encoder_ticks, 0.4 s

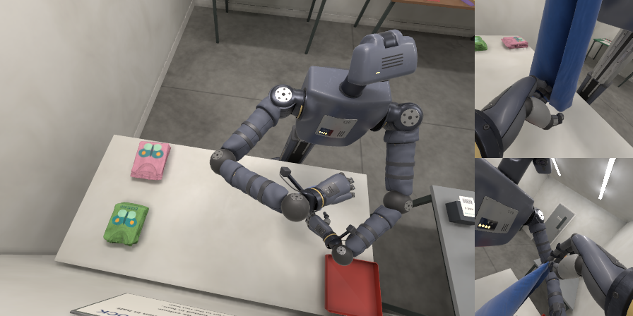R joints 81 36 -58 99 148 -77 -55, 377 -19 627, -32 47 -82, -46 68 57, 0, tips 15 45 122, 21 56 125, 4 55 124, -12 51 122, -28 53 109. L joints 55 15 -69 65 110 -104 -43, 389 41 286, -70 25 -67, 34 94 0, 38, tips 15 -21 124, 21 -74 125, 5 -75 125, -13 -72 121, -28 -74 109. Torso joints 900. Base. Camera 645 -305 1298, -41 -6 -91, -16 99 1
2970,2453,1385,3173,3727,1175,1420,0,15,45,122,21,56,125,4,55,124,-12,51,122,-28,53,109,2678,2220,1268,2791,3302,870,1557,38,15,-21,124,21,-74,125,5,-75,125,-13,-72,121,-28,-74,109,900,0,0,2048

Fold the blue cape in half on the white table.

2970,2453,1385,3173,3728,1174,1420,0,17,52,119,20,49,122,4,53,123,-12,51,122,-28,53,109,2670,2226,1266,2805,3297,876,1554,35,15,-21,124,21,-72,125,4,-72,125,-13,-72,121,-28,-74,109,900,0,0,2048
